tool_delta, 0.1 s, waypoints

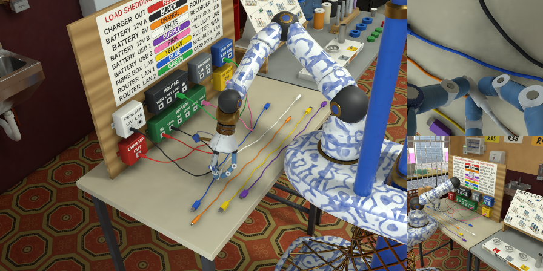R -21 939 1042, -19 95 -26, 55 32 77, 10, tips 0 -15 144, 11 5 146, -11 5 145. Base. Camera 975, -5 60 80, 100 8 0

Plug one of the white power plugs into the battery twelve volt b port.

R500500499498500500490t500502499i493498497m507499497 B501500501
